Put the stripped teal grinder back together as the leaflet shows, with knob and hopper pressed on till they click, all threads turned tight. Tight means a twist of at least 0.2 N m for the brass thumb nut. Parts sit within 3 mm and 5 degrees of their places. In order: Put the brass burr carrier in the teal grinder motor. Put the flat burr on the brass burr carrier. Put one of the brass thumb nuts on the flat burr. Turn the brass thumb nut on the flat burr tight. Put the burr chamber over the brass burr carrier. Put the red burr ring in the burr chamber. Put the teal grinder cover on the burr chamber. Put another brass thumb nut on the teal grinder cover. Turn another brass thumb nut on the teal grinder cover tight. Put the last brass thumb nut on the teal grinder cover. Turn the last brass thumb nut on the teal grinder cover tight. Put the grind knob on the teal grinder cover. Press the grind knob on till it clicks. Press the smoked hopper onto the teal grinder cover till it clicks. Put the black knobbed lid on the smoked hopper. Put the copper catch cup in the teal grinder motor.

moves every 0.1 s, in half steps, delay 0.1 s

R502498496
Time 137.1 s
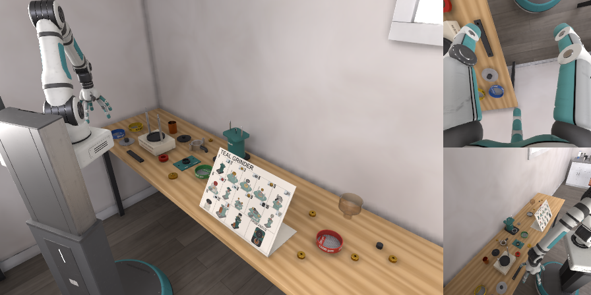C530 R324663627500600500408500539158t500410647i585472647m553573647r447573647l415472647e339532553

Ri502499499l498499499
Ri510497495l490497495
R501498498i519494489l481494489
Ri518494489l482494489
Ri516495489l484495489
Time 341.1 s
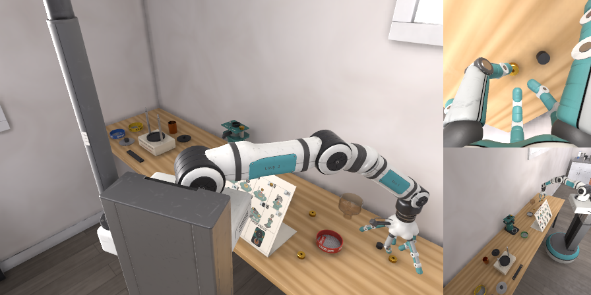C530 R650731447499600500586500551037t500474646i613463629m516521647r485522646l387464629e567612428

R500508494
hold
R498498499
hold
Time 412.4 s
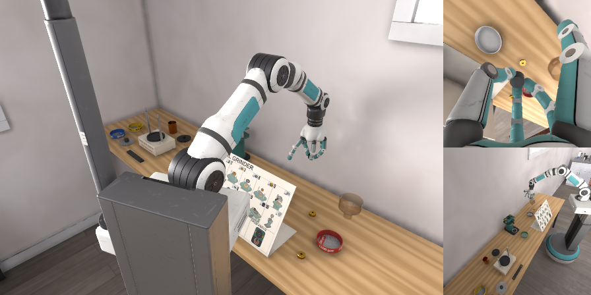C530 R589680531500600500544500410018t500483646i590471645m510514646r490514646l411471645e530567465

hold
B501503500
B505511500
B510522500
B515533500
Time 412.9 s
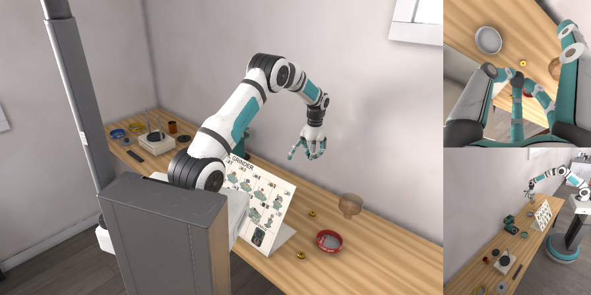C530 R588680532500600500544500410018t500483646i590471645m510514646r490514646l411471645e528567466

B519542500
B522550501
B525555501
B526558500
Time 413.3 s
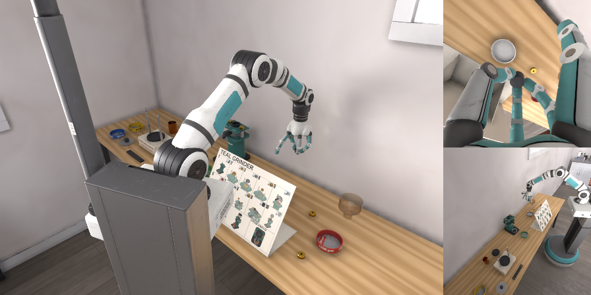C530 R572680549500600500544500410018t500483646i590471645m510514646r490514646l411471645e511567485

B526559500
B526558500
B524553501
B521547501
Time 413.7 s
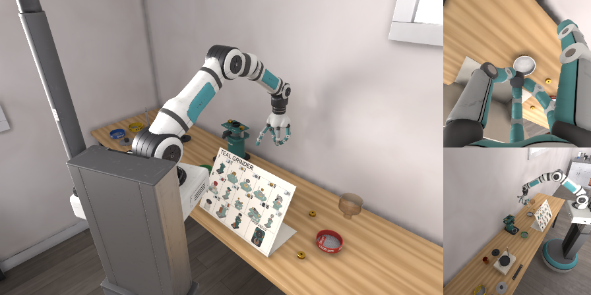C530 R556680567500600500544500410018t500483646i590471645m510514646r490514646l411471645e497567501

B517539500
B513529500
B509518500
hold
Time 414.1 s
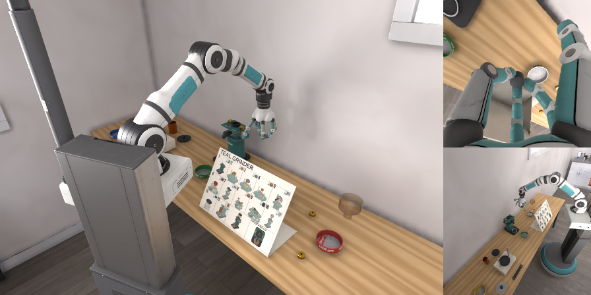C530 R542680582501600500545500410018t500483646i590471645m510514646r490514646l411471645e483566515

hold
hold
hold
hold
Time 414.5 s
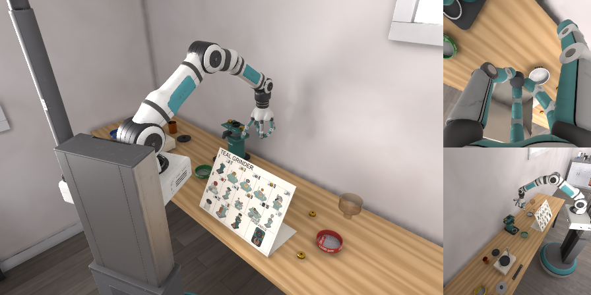C530 R542679582500600500544500410018t500483646i590471645m510514646r490514646l411471645e482566516

hold
hold
hold
hold
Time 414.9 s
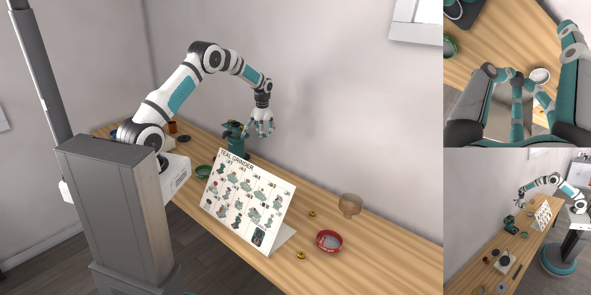C530 R541680583500600500545500410018t500483646i590471645m510514646r490514646l411471645e482567516

R488498513
R478498528
R463498543
R453498552
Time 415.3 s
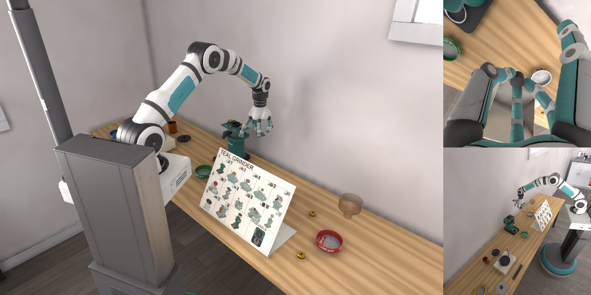C530 R537680589500600500544500410018t500483646i590471645m510514646r490514646l411471645e480568519

R443496561
R436496567500502500500i499500500m493491494
R434494572
R434496572
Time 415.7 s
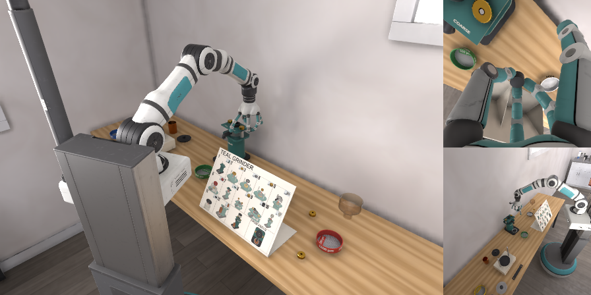C530 R526679601500600500544500410018t500483646i589471645m510514646r490514646l411471645e476570524

R437500576
R439504574502502501500
R445508570
R453510563
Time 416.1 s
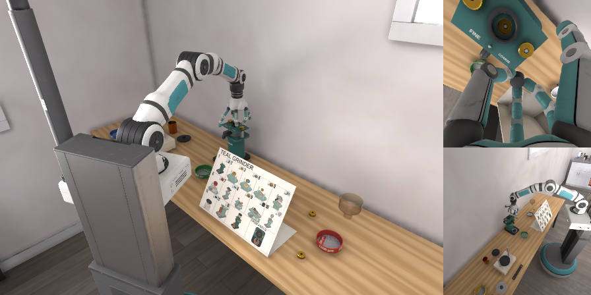C530 R512680618500600500543500410018t500483646i589471645m510514646r490514646l411471645e470578532

R462510551
R471510538
R483514521
R492514508
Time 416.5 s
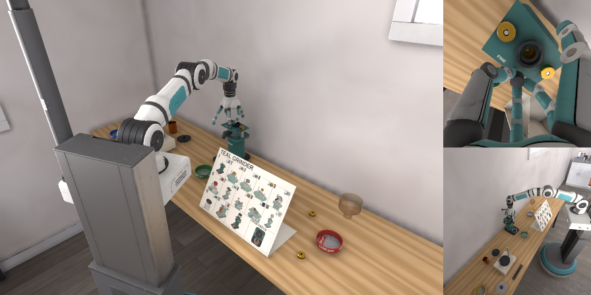C530 R504683629500600500543500410018t500483646i589471645m510514646r490514646l411471645e466589538

R497508501
hold
hold
hold
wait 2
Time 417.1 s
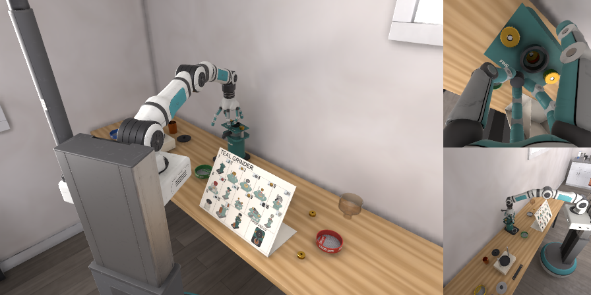C530 R504684630500600500543500410018t500483646i589471645m510514646r490514646l411471645e466592539

R502496494
hold
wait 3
R499500497
R498502495499502502500
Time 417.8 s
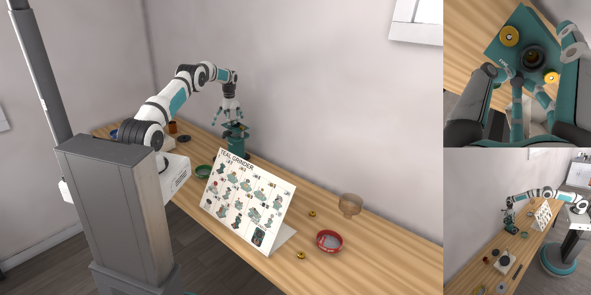C530 R504684630500600500543500410018t500483646i589471645m510514646r490514646l411471645e466592539

R498506495
R500508496500500500500
R501508498
R501506498
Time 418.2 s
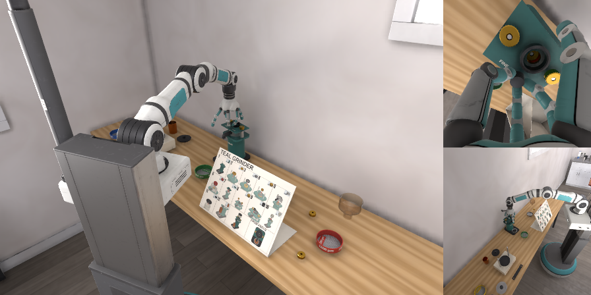C530 R504686629500600500542500409018t500483646i589471645m510514646r490514646l411471645e466593539

R500504496
R500504496
R502506496
R502508496
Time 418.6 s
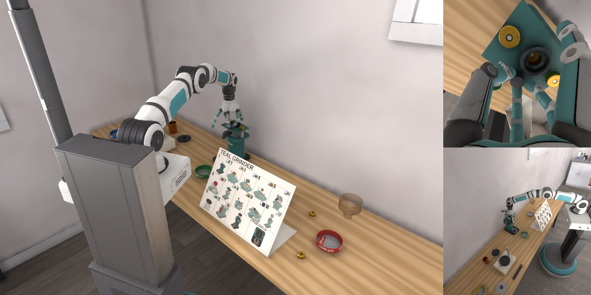C530 R504688629500600500542500409018t500483646i589471645m510514646r490514646l411471645e466594540

R500508496
hold
hold
hold
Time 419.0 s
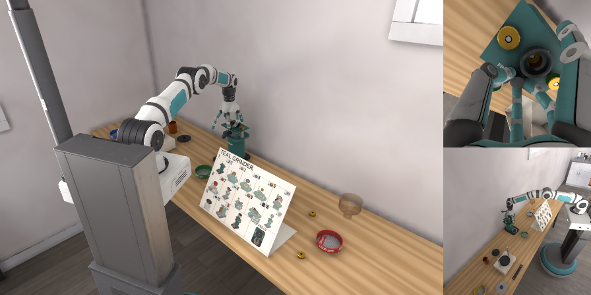C530 R504689629500600500542500409018t500483646i589471645m511514646r490513646l411471645e466594540

Rt500512494m494492496r506492495
Rt500505497m497497498r503496498
Rt500499500m500500499r500501500
R502498496m500500499
Rm500501500r499501500
Rt500499500m500501500
Rt500498500i502500499m501502500r498502500l498500499
Rt500496500m503504500r497503500
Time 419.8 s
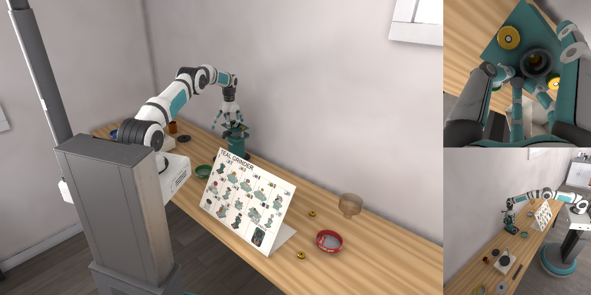C530 R504689629500600500542500409022t500480646i589471645m511515646r489515646l411471645e466595540

Rm502503500r498503500
Ri510497495r498503500l490496494
Ri515495491l485495491
R499490497t500499500l485495490
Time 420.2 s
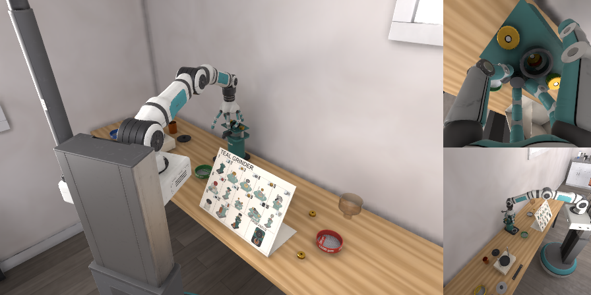C530 R504689629500600500542500409030t500477646i592470643m514519646r487518646l407470643e466594540

R501480498t500500501i515495489m500501501r500500501l486495489
R502472496t500504501m498498501r503497501l491497492
R502472496m498497500r503496500
R502480496t500503499m499498499r502497499
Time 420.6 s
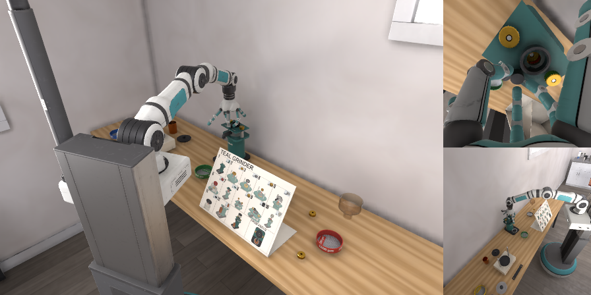C530 R504686629500600500542500409030t500477647i611464631m513519647r486519647l389464631e466593539

Rt500510495i498500501m495492496r506492495l502501502
Rt500501500i501500499m499499500r500499500l499500500
Rt500500501m500500501r501499501
R499498497t500500502i503499497m499499502r501499502
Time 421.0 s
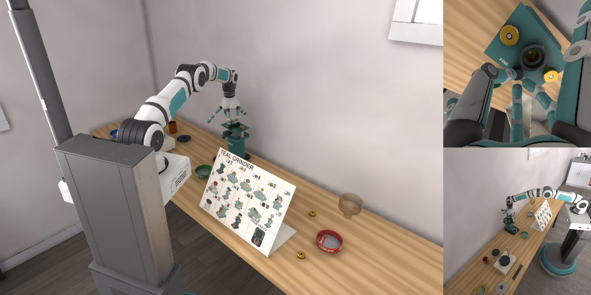C530 R504684629500600500542500409015t500485644i610464632m510513645r491513645l388464630e466592539

Rt500503501r502497501
Rt500504500m497496500r503496500
Rt500505500m497496500r503495500
Rt500505500m497496500r504495500
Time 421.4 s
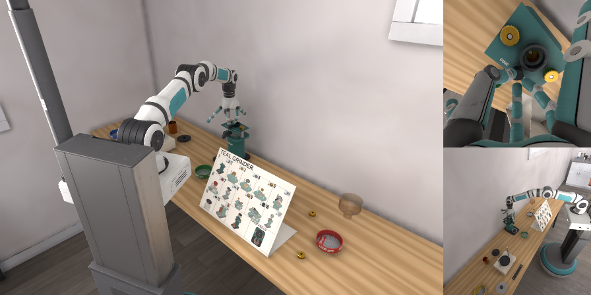C530 R504684629500600500542500409013t500486647i610464632m509513647r492511647l387463629e466592539

Rt500505500m497496500r504495500
Rt500505500m496495500r505494502
Rt500505500m495495500r504495501
Rt500504500m494494501
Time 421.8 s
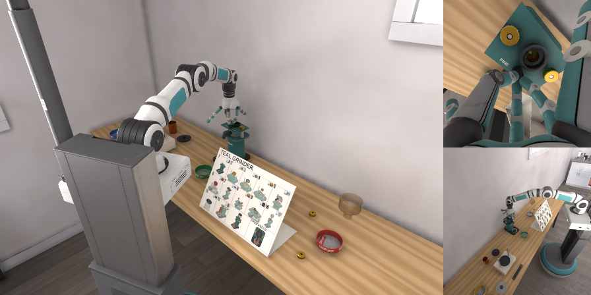C530 R504684629500600500542500409002t500493647i610464632m507508648r494507651l387463629e466592539

R502502496t500506497i502499498m494494496r508491495l502500501
R502508496t500512493i498500501m491490491r510489493l506502505
R500514496t500505497i494502505m495496495r506495497l506502505
R500520496i496501503r506496497l506502505
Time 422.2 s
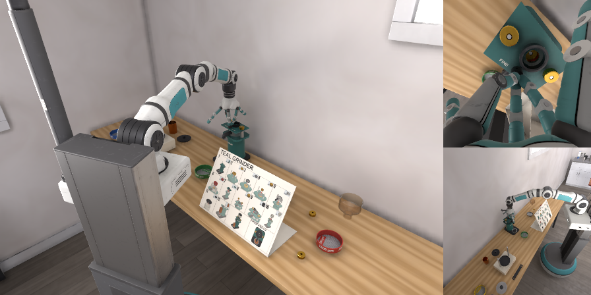C530 R504684629500600500542500409000t500494647i608465634m506505648r494504650l391464632e466592539

R499526497t500503498r506496497l505502504
R499532497i503499498r506497497l505502504
R499536497l504501503
Rt500504497m495497497l503501502
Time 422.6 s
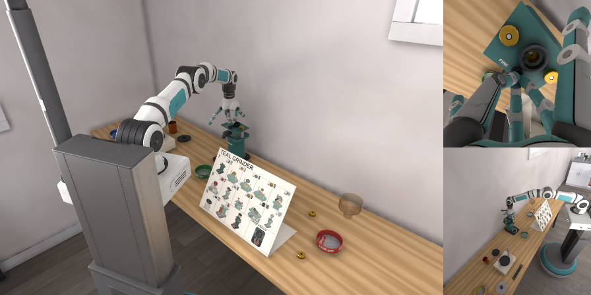C530 R504685629500600500542500409000t500493647i602467638m507505648r495503650l396466636e466594540

R501528498t500504497r505499498
R501510498r504500499
R500498500t500504497
R499496497m495498498
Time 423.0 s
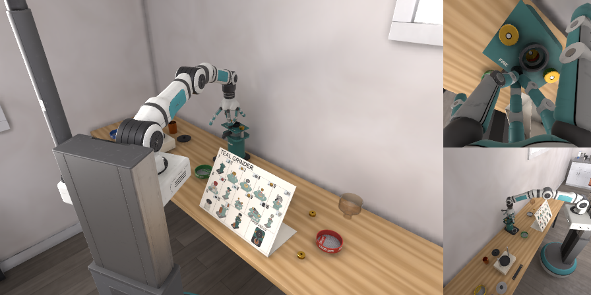C530 R504685629500600500542500409000t500492647i605466636m507504648r495502649l399467638e466594539

R500498496
R500498496t500503498
Rr504500499
R499494497m496497497
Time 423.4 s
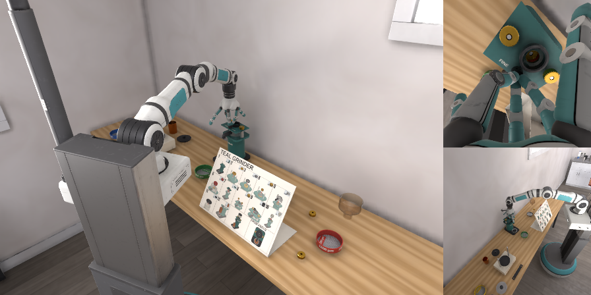C530 R504685629500600500542500409000t500492646i605466636m507504648r495503650l399467638e466592539

R500484496t500503498
R500480496t500500499i502500498m498500498r502503499l499500499
R503484493500498500500t500480504i504499497m509515503r491519505l495498497
R504490491t500455503i507498494m520531502r476540503l491497493
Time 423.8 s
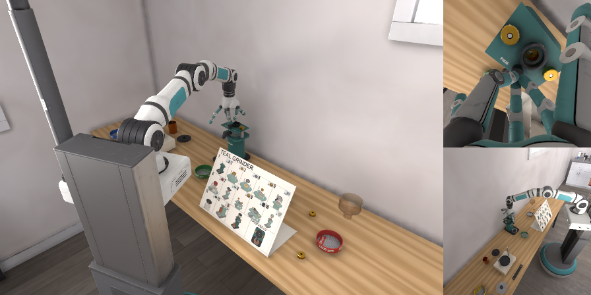C530 R504682629500600500543500410001t500490646i604466637m508505648r495503650l399467638e466590539

R505492489500498500500t500451500i508497493m525538500r470546499l490497492
R506494485500498500500t500465496i507498494m523534497r475534494
R508494482500498500500r484521492
R510496480500496500500
